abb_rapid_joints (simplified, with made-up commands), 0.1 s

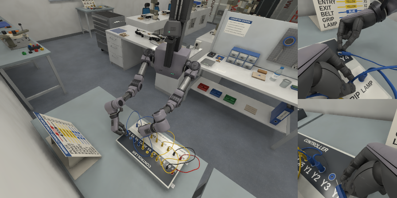R joints 59 -7 46 32 -74 15, 725 -45 75, -23 65 -73, 97 14 -18, 0, tips 13 42 123, 21 51 125, 5 44 68, -12 41 60, -27 39 54. L joints 56 -7 58 41 -99 0, 636 41 94, -50 -46 -74, -80 57 19, 0, tips 15 -36 125, 21 -55 127, 5 -44 74, -11 -40 66, -27 -37 60. Torso joints 338. Base. Camera 1154 304 936, -67 -29 -68, -45 89 6
T_ROB_R: MoveAbsJ [59.0,-7.4,45.7,31.9,-74.4,15.1], v10, fine, tool0;
T_ROB_R: g_MoveTo 0.0;
T_ROB_R: Set_thumb [13.0,42.1,122.9];
T_ROB_R: Set_index [20.7,51.0,125.1];
T_ROB_R: Set_middle [5.0,43.9,67.6];
T_ROB_R: Set_ring [-11.5,41.4,60.3];
T_ROB_R: Set_little [-27.4,39.0,54.4];
T_ROB_L: MoveAbsJ [55.7,-7.0,57.7,40.9,-99.0,0.1], v10, fine, tool0;
T_ROB_L: g_MoveTo 0.0;
T_ROB_L: Set_thumb [14.8,-36.5,125.0];
T_ROB_L: Set_index [21.1,-55.0,126.6];
T_ROB_L: Set_middle [5.0,-43.8,74.5];
T_ROB_L: Set_ring [-11.3,-40.4,65.6];
T_ROB_L: Set_little [-27.0,-37.3,59.5];
Set_torso [338.4];
Set_base [0.0,0.0,0.0];

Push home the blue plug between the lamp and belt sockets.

T_ROB_R: MoveAbsJ [59.0,-7.4,45.7,31.9,-74.5,15.1], v10, fine, tool0;
T_ROB_R: Set_thumb [14.8,44.8,122.2];
T_ROB_R: Set_index [20.6,48.3,124.2];
T_ROB_R: Set_middle [5.0,44.0,67.8];
T_ROB_R: Set_ring [-11.6,41.3,60.4];
T_ROB_R: Set_little [-27.5,39.0,54.5];
T_ROB_L: MoveAbsJ [55.6,-7.0,57.7,40.9,-99.0,0.1], v10, fine, tool0;
T_ROB_L: Set_thumb [14.8,-40.5,124.0];
T_ROB_L: Set_index [20.2,-49.0,125.2];
T_ROB_L: Set_middle [5.0,-43.8,74.6];
T_ROB_L: Set_ring [-11.5,-40.5,65.3];
T_ROB_L: Set_little [-26.9,-37.2,58.9];
Set_base [0.0,-0.1,0.0];
